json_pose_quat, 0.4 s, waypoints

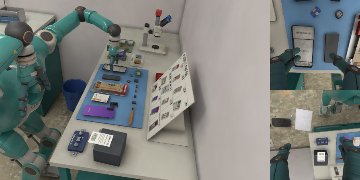R 307 -251 275, 0 0 -100, 0 100 0, 126, tips 0 -75 146, 12 74 147, -12 74 147. L 440 379 63, -1 1 -100, 1 -100 -1, 79, tips 0 48 145, 12 -48 147, -12 -47 147. Base. Camera 694 -777 782, -7 79 -60, 98 15 9
{"right": {"position": [0.307, -0.251, 0.275], "rotation": [0.000, -0.001, -1.000, -0.001], "gripper": 0.126, "thumb": [0.000, -0.075, 0.146], "index": [0.012, 0.074, 0.147], "middle": [-0.012, 0.074, 0.147]}, "left": {"position": [0.440, 0.379, 0.063], "rotation": [0.006, -1.000, -0.003, 0.003], "gripper": 0.079, "thumb": [0.000, 0.048, 0.145], "index": [0.012, -0.048, 0.147], "middle": [-0.012, -0.047, 0.147]}, "base": [0.000, 0.000, 0.000]}

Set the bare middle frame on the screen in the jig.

{"right": {"position": [0.308, -0.251, 0.275]}, "left": {"position": [0.436, 0.421, 0.052], "rotation": [0.006, -1.000, 0.003, 0.004], "middle": [-0.012, -0.048, 0.147]}}
